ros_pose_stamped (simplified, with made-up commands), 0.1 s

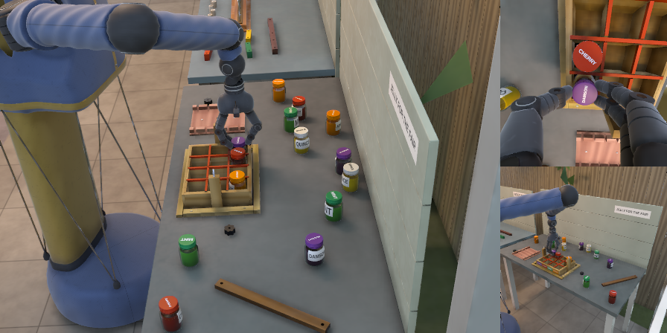R 657 -119 91, 0 0 -100, -96 -26 0, 36, tips 0 -29 176, 15 29 178, -15 29 178. Base. Camera 1214 -1734 1185, -25 78 -58, 96 27 -6
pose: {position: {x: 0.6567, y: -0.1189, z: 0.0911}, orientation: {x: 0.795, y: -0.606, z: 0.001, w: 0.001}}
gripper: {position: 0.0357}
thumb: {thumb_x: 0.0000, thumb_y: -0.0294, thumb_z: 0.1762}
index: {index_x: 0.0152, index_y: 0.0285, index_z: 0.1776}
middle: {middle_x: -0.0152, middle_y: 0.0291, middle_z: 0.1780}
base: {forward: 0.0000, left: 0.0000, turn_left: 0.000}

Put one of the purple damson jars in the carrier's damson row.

pose: {position: {x: 0.6565, y: -0.1190, z: 0.0905}, orientation: {x: 0.795, y: -0.607, z: 0.001, w: 0.000}}
gripper: {position: 0.0378}
thumb: {thumb_x: 0.0000, thumb_y: -0.0312, thumb_z: 0.1763}
index: {index_x: 0.0152, index_y: 0.0301, index_z: 0.1776}
middle: {middle_x: -0.0152, middle_y: 0.0306, middle_z: 0.1780}
base: {forward: -0.0001, left: 0.0001, turn_left: 0.000}
